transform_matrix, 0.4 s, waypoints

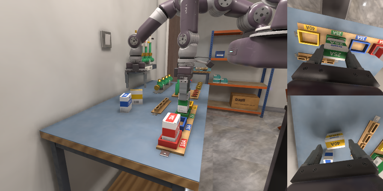R 566 -27 953, -1 0 -100, -90 -44 1, 84. L 300 45 947, -1 1 -100, 0 100 1, 65. Base. Camera 209 671 1121, 39 -88 -28, -91 -41 0
right matrix: 0.439 -0.898 -0.007 0.566 -0.898 -0.439 -0.002 -0.027 -0.001 0.007 -1.000 0.953; gripper: 0.084
left matrix: -1.000 -0.005 -0.006 0.300 -0.005 1.000 0.006 0.045 0.006 0.006 -1.000 0.947; gripper: 0.065
base: 0.000 0.000 0.000

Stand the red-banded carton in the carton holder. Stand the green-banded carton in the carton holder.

right matrix: 0.447 -0.894 -0.007 0.567 -0.894 -0.447 -0.002 -0.027 -0.002 0.008 -1.000 0.919
left matrix: -1.000 -0.004 -0.007 0.300 -0.004 1.000 0.002 0.046 0.007 0.002 -1.000 0.929; gripper: 0.064
